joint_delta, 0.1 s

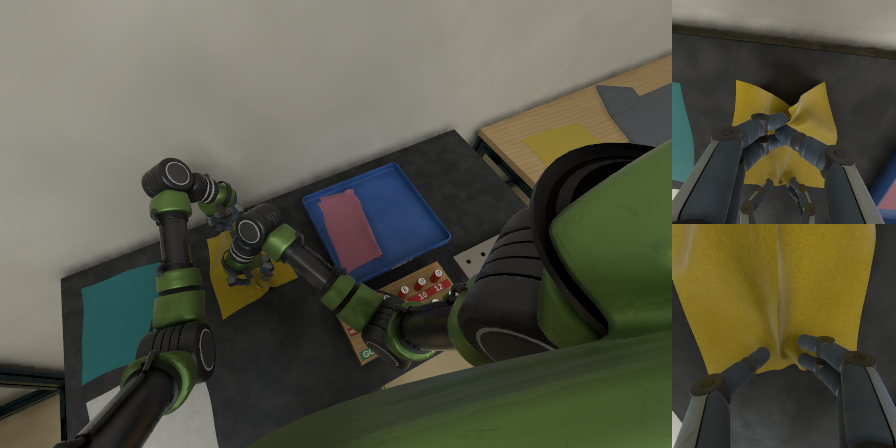R joints -28 6 100 34 -88 119, 450 38 37, 0 -3 -100, 5 -100 3, 30, tips 0 -24 145, 12 23 147, -12 23 147. L joints -12 26 81 37 -95 110, 608 47 85, 0 3 -100, 2 -100 -3, 0, tips 0 -1 139, 12 -5 144, -12 -3 143. Torso joints 691. Base. Camera 95 -29 821, 45 -22 -86, -43 -90 0

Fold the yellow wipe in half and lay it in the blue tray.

R500497478501522485501t500500500i500500500m500500500 Lt500486490i500515492m500513493 B500500500
